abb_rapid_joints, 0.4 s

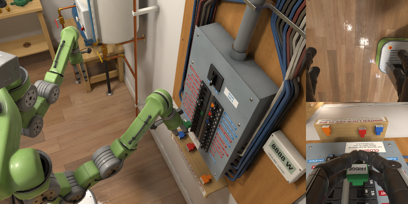R joints -10 25 65 49 111 152 35, 648 -117 1133, 42 -1 -91, 2 100 0, 0, tips 18 -3 145, 18 6 146, -18 24 146, -18 -23 146. L joints 48 -10 95 33 74 -164 116, 367 519 986, 0 0 -100, 0 -100 0, 126, tips 18 74 147, 18 -74 147, -18 -74 147, -18 74 147. Torso joints 686. Base. Camera 239 -660 2154, 28 55 -79, 91 -42 3
T_ROB_R: MoveAbsJ [-10.1,25.2,64.5,49.4,111.0,152.2,34.5], vmax, fine, tool0;
T_ROB_R: g_MoveTo 0.0;
T_ROB_R: Set_thumb [18.4,-2.5,145.5];
T_ROB_R: Set_index [18.4,6.4,146.4];
T_ROB_R: Set_middle [-18.4,23.9,145.7];
T_ROB_R: Set_ring [-18.4,-23.1,145.6];
T_ROB_L: MoveAbsJ [48.3,-9.7,94.9,32.8,73.8,-163.5,115.5], vmax, fine, tool0;
T_ROB_L: g_MoveTo 126.1;
T_ROB_L: Set_thumb [18.4,74.0,146.6];
T_ROB_L: Set_index [18.4,-74.1,146.5];
T_ROB_L: Set_middle [-18.4,-74.1,146.5];
T_ROB_L: Set_ring [-18.4,74.1,146.5];
Set_torso [685.7];
Set_base [0.0,0.0,0.0];

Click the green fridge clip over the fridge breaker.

T_ROB_R: MoveAbsJ [-11.7,38.7,64.8,37.1,106.4,156.6,31.6], vmax, fine, tool0;
T_ROB_R: g_MoveTo 0.4;
T_ROB_R: Set_thumb [18.4,27.5,123.5];
T_ROB_R: Set_index [18.4,-37.2,110.8];
T_ROB_R: Set_middle [-18.4,-20.9,120.2];
T_ROB_R: Set_ring [-18.4,21.4,119.3];
T_ROB_L: MoveAbsJ [48.2,-9.7,94.9,32.7,73.8,-163.5,115.6], vmax, fine, tool0;
